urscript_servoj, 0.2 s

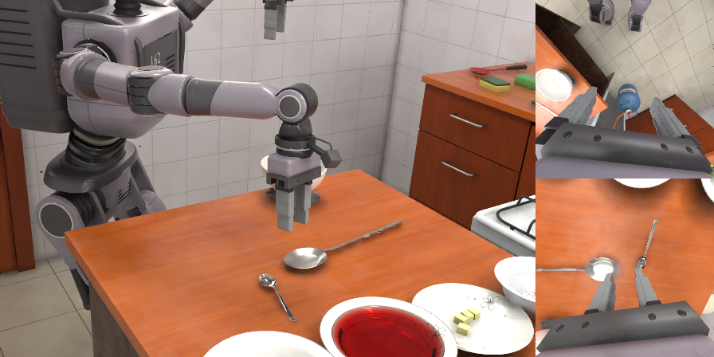R joints 98 39 -94 30 -92 91 18, 586 -503 119, 6 -10 -99, -44 -89 6, 36. L joints 139 23 -108 84 -46 99 -122, 404 120 322, 0 0 -100, 0 100 0, 94. Torso joints 355. Camera 747 -1525 650, -19 90 -40, 97 22 5
servoj([1.7084, 0.6747, -1.6474, 0.5312, -1.6121, 1.5926, 0.3069]) # right
rq_move(158) # right
servoj([2.4252, 0.4029, -1.8790, 1.4703, -0.8088, 1.7221, -2.1379]) # left
rq_move(0) # left
set_torso([0.355])

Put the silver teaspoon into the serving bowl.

servoj([1.6589, 0.6866, -1.6564, 0.4199, -1.6502, 1.4594, 0.4669]) # right
servoj([2.4249, 0.4018, -1.8791, 1.4691, -0.8087, 1.7226, -2.1381]) # left
